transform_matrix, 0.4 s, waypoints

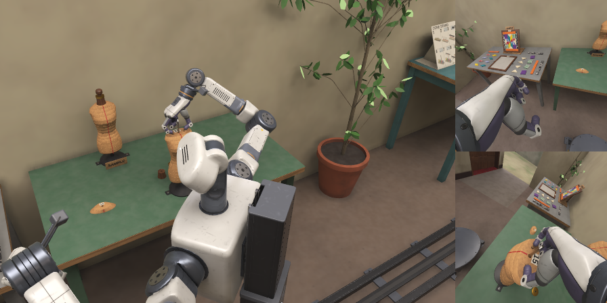R 365 -409 1067, -14 11 -98, 63 78 0, 30, tips 16 16 108, 16 77 109, 6 45 62, -10 42 56, -22 41 51. L 320 331 1162, 0 -42 -91, -100 0 0, 34, tips 15 -13 111, 15 -81 112, 6 -44 74, -10 -41 66, -21 -39 59. Base. Camera -241 698 1889, 28 -76 -59, -94 -35 1
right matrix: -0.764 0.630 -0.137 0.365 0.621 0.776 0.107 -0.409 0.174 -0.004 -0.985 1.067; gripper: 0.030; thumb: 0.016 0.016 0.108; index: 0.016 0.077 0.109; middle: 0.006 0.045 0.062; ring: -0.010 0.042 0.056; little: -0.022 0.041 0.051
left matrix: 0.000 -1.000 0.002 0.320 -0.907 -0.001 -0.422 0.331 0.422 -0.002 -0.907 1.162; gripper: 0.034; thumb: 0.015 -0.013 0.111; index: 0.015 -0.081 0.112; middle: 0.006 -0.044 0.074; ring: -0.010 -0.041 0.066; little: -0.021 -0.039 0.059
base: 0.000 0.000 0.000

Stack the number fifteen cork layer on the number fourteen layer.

right matrix: -0.765 0.630 -0.137 0.365 0.621 0.777 0.106 -0.410 0.173 -0.004 -0.985 1.071; gripper: 0.033; thumb: 0.016 0.014 0.111; index: 0.015 0.080 0.112; middle: 0.006 0.044 0.063; ring: -0.010 0.042 0.057; little: -0.021 0.041 0.052
left matrix: 0.000 -1.000 0.002 0.320 -0.907 -0.001 -0.422 0.332 0.422 -0.002 -0.907 1.162; little: -0.021 -0.039 0.060
